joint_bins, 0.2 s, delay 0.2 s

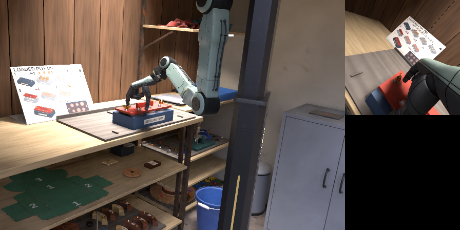R joints 40 -8 124 26 -82 -35, 456 -176 128, 9 0 -100, 100 -1 9, 56, tips 20 5 149, 20 107 150, 8 52 90, -14 48 79. Torso joints 763. Base. Camera -223 1355 528, 29 -92 -25, -94 -32 8

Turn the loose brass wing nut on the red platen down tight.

128 128 128 128 128 128 124 128 128 128 128 128 128 128 128 128 128 128 128 128 128 128 128
